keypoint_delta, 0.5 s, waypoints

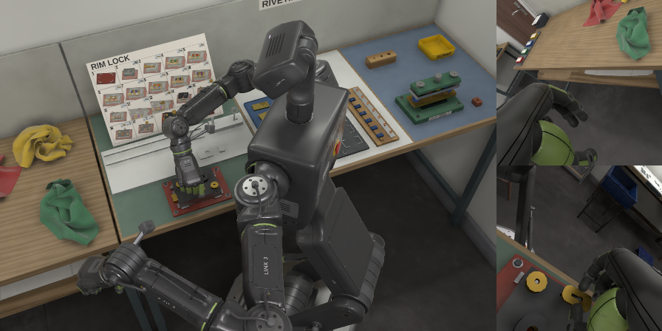R -190 1297 997, 1 100 1, 36 1 -93, 9, tips 18 30 107, 18 63 108, 6 45 65, -10 42 57, -22 41 52. L -343 1069 555, 0 100 1, 92 0 -39, 36, tips 15 -21 125, 24 -72 126, 6 -72 126, -10 -40 66, -22 -39 60. Base. Camera 2169, -2 76 65, 100 2 0

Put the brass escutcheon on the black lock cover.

R500509499501501491495500507t500502498i501495498m500500500r500500500l501499501 L501500501503499498495499501i500500500m500500500r500500500l500500500 B500500500
